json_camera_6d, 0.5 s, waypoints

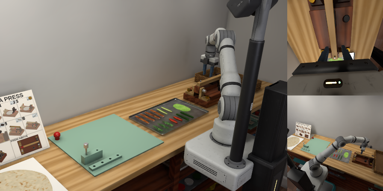R 425 -144 2128, -4 92 40, 68 32 -66, 42. Base. Camera 890, 4 -92 -40
{"arm": {"position": [0.425, -0.144, 2.128], "rotation": [0.730, -0.247, 0.638, 0.682, 0.316, -0.659], "gripper": 0.042}, "base": [0.000, 0.000, 0.000]}

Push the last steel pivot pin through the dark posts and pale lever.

{"arm": {"position": [0.288, -0.077, 1.989], "rotation": [0.742, -0.241, 0.626, 0.669, 0.317, -0.672], "gripper": 0.042}, "base": [0.000, 0.000, 0.000]}
